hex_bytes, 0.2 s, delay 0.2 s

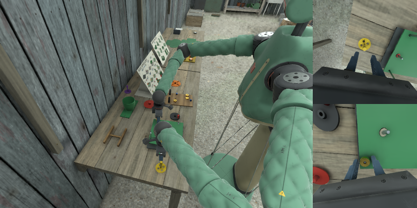R 26 880 839, 0 100 0, 5 0 -100, 38. L 41 804 499, 0 100 1, 15 -1 99, 36. Base. Camera 944, 1 66 75, 100 -2 0

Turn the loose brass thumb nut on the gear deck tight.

7FA7FE801803803650FF6800800800800800800ABF800800800
